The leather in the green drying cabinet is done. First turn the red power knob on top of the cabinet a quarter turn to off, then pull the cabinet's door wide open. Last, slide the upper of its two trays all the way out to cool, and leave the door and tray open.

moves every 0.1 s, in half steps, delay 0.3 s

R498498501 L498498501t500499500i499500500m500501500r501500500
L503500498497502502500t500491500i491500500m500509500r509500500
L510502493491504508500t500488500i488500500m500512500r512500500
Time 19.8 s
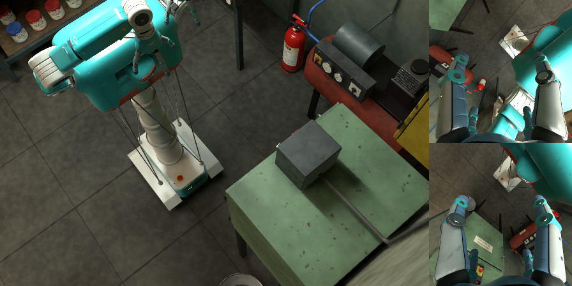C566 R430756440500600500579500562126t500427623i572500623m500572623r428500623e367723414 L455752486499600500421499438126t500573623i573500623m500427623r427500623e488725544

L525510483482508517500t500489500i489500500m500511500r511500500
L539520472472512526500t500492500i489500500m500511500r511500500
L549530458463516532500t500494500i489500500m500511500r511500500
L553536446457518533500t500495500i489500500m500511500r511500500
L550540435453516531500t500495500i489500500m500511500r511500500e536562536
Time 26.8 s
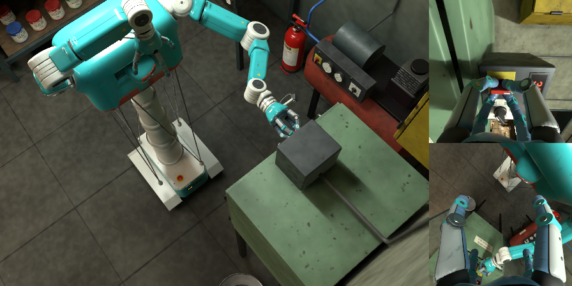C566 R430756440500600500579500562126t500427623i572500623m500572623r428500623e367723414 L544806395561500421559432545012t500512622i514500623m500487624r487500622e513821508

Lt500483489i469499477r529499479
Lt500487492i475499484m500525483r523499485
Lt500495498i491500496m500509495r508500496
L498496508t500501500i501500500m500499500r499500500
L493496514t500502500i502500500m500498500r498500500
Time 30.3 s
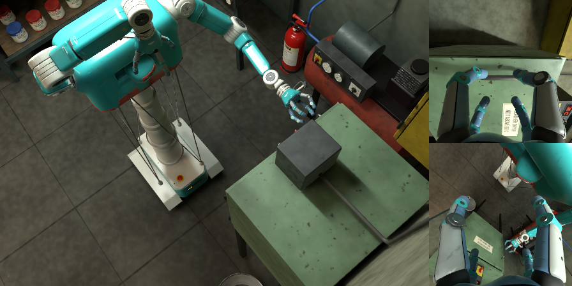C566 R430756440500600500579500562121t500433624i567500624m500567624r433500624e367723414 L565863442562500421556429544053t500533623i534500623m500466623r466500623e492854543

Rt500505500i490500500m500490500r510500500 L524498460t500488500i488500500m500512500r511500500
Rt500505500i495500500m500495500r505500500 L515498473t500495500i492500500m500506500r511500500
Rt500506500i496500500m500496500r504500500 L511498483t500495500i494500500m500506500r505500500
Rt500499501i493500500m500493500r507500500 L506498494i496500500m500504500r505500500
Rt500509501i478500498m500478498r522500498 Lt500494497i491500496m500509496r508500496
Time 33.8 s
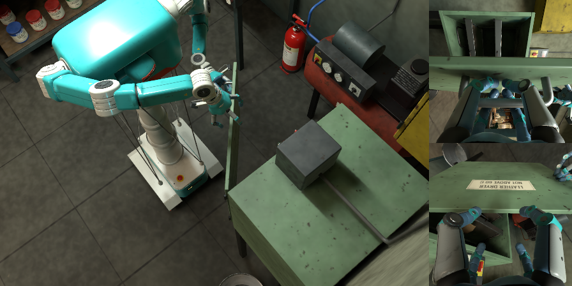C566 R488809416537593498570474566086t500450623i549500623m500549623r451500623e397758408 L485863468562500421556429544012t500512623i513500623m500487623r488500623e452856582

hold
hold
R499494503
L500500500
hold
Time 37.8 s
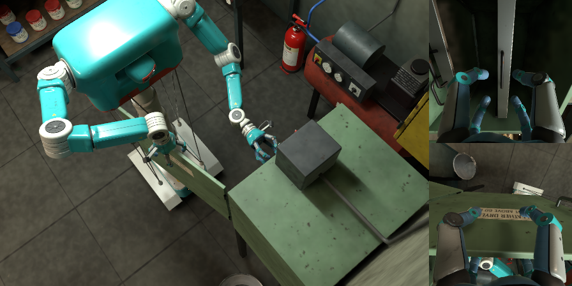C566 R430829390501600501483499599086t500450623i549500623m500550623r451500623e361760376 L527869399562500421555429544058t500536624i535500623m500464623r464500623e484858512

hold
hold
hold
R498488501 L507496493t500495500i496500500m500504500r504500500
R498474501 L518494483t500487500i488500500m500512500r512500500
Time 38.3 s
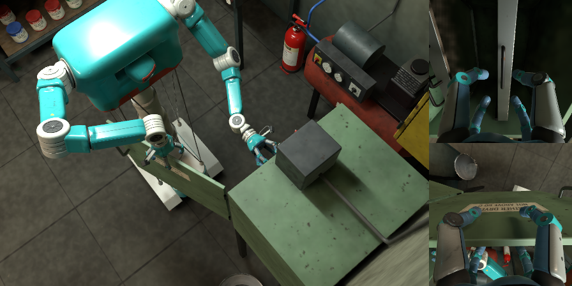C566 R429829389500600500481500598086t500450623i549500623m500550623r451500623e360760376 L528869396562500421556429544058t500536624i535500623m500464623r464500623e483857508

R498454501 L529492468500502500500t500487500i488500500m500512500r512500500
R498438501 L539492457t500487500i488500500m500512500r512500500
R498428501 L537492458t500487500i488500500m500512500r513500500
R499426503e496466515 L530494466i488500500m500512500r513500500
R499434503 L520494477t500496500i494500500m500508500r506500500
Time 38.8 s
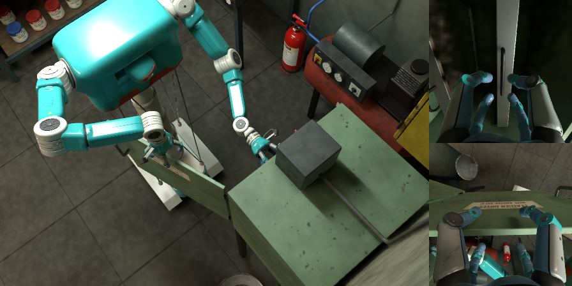C566 R429821389500600500481500598086t500450623i549500623m500550623r451500623e358756377 L534869390561500421556429543032t500522624i524500623m500476623r476500623e485852500

R499448503 L512496485t500501499i494500499m500506499r506500499
R498466501 Lt500495498i495500498m500504498r505500498
R498478501 L501496497t500489495i488500494m500511494r513500493
R498488501 Lt500497499i496500498m500504498r504500498
R499494503 L499496503t500494496i488500494m500512494r512500494
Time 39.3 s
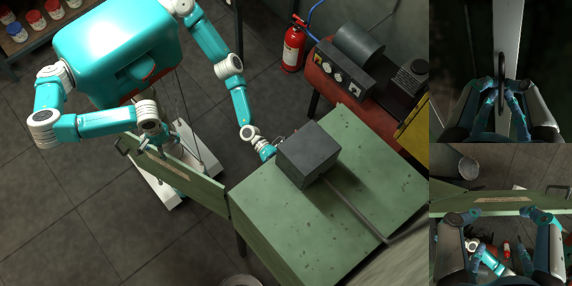C566 R429806389500600500481500598086t500450623i549500623m500550623r451500623e357750380 L540868384561500421556429543012t500513623i512500623m500488623r488500623e485846491

Lt500502502i503500502m500497502r497500502
Lt500500501i500500501m500499500r500500501
Lt500499500m500501500r501500500
L498496504t500501500i502500501m500499501r498500501
L492496510t500502501m500499502
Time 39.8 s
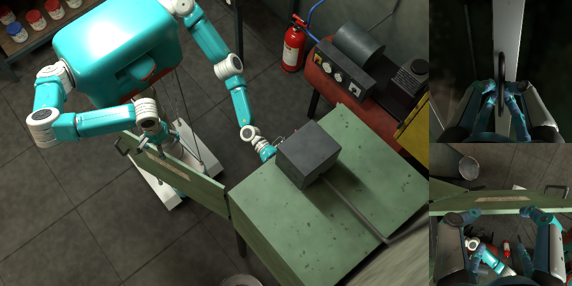C566 R429804389500600500481500598086t500450623i549500623m500550623r451500623e357750380 L540868383561500421556429543005t500509623i509500622m500491622r491500622e485846491

L485498520
L471496539
L460496558
L450496569
L446496574t500499499
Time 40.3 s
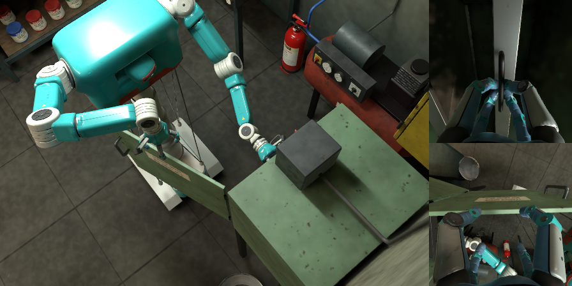C566 R429804389500600501481500598086t500450623i549500623m500550623r451500623e357750380 L537868387561500421556429543009t500512624i511500623m500489623r489500623e485850497

L445498576t500498499r501500500e491532583
L445496576e489526580
L445496576e484524576
L445496573500498500500e480520574
L447496569e478516568
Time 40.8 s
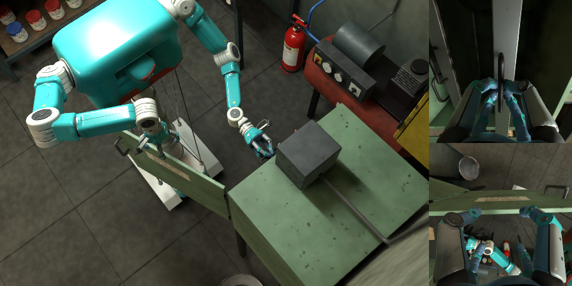C566 R429804389500600501481500598086t500450623i549500623m500550623r451500623e357750380 L522868407561500421556429543008t500511623i511500623m500489624r489500623e482860520

L451498564e477512563
L461498553497500499500e481508551
L470496542e483506540
L475496531
L481498525
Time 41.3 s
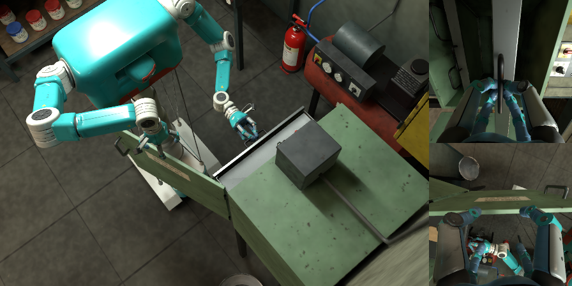C566 R429804389500600500481500598086t500450623i549500623m500550623r451500623e357750380 L508868424562500421556429543007t500510623i511500623m500489624r490500623e477864538

L481498522
L482498524t500501500
L485496520
L488496515
hold
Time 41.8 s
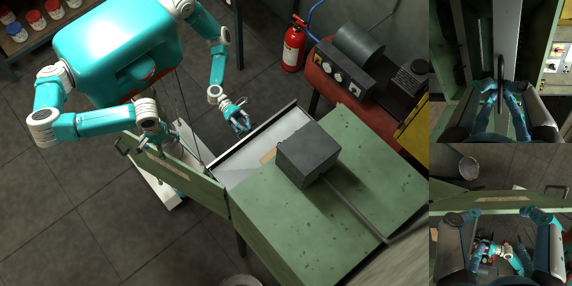C566 R429804389500600500481500598086t500450623i549500623m500550623r451500623e357750380 L502868431561500421556429543007t500510623i511500623m500489623r490500623e474865545

L498498504t500499500i499500500
Lm500501499
Li498500500
Lt500503500i502500500m500497499r496500500
L500496500t500514499i512500499m500487498r486500499
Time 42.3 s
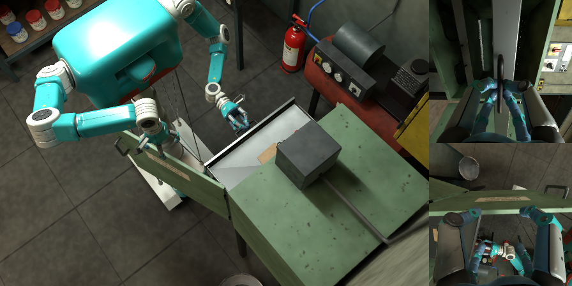C566 R429804389500600500481500598086t500450623i549500623m500550623r451500623e357750380 L501868433561500421556429543009t500511623i512500624m500488624r489500623e473865547

Lt500524498i524500498m500477497r478500499
L496498505t500525499i528500499m500472499r474500500
L488498515t500523500i526500500m500474501r474500500
L480498531m500484501r483500500
L474496544m500492501
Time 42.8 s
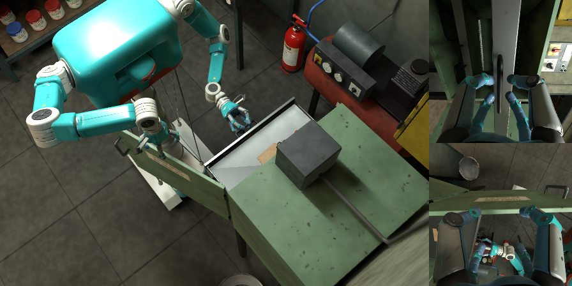C566 R429804389500600500481500598086t500450623i549500623m500550623r451500623e357750380 L501868433561500421556429543050t500533622i530500623m500469622r471500623e473865547

L478496558i503500500
L486498565
L490498557
L492496546
L495496532e500488529
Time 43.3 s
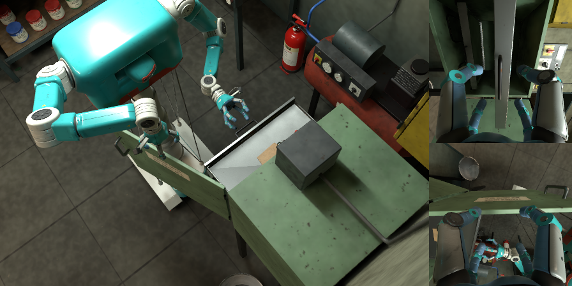C566 R429804389500600500481500598086t500450623i549500623m500550623r451500623e357750380 L496868446561500421556429543080t500547623i546500623m500453623r454500623e469863560

L498498518e501492516
L499498510e499496506
Le498498501
hold
hold
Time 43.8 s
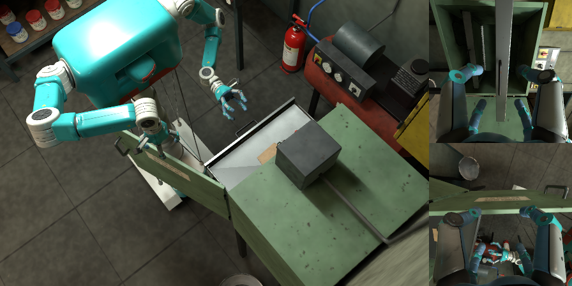C566 R429804389500600500481500598086t500450623i549500623m500550623r451500623e357750380 L495868454561500421556429543080t500547623i546500623m500453623r454500623e468860567

R498498501
hold
hold
hold
hold
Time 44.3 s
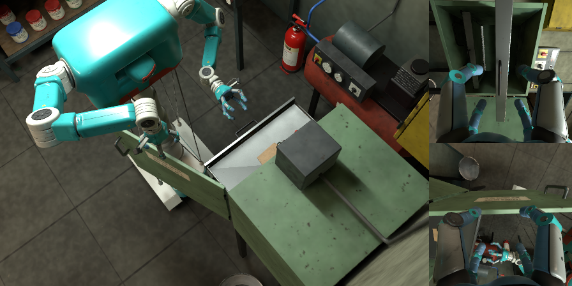C566 R429804389500600500481500598086t500450623i549500623m500550623r451500623e357750380 L495868454561500421556429543080t500547623i546500623m500453623r454500623e468860567

hold
hold
hold
hold
hold
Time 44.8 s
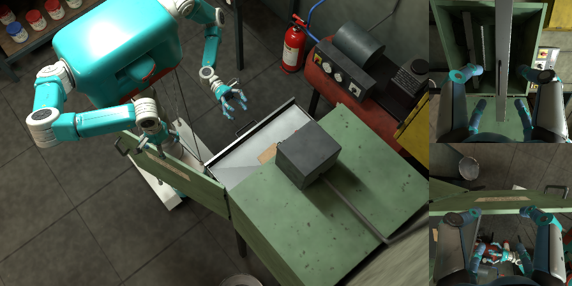C566 R429804389500600500481500598086t500450623i549500623m500550623r451500623e357750380 L495868454561500421556429543080t500547623i546500623m500453623r454500623e468860567

hold
hold
hold
hold
hold
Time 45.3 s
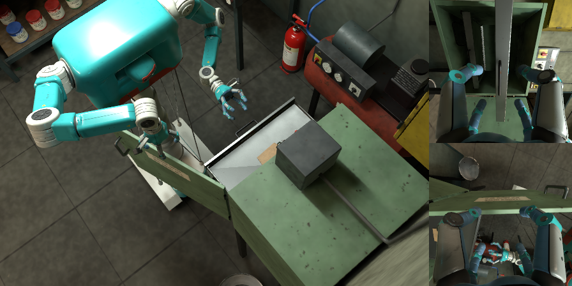C566 R429804389500600500481500598086t500450623i549500623m500550623r451500623e357750380 L495868454561500421556429543080t500547623i546500623m500453623r454500623e468860567

done
